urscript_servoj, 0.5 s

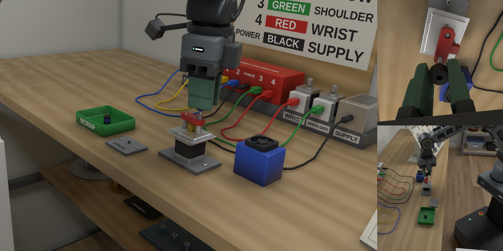R joints 17 34 81 1 65 -96, 566 -148 997, 1 1 -100, 98 -18 1, 20. Torso joints 486. Camera -60 -227 1193, 92 15 -36, 18 -98 7
servoj([0.2885, 0.5886, 1.4061, 0.0136, 1.1364, -1.6818])
rq_move(201)
set_torso([0.486])

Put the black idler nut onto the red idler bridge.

servoj([0.2843, 0.5990, 1.4210, 0.0083, 1.1000, -1.6761])
rq_move(254)
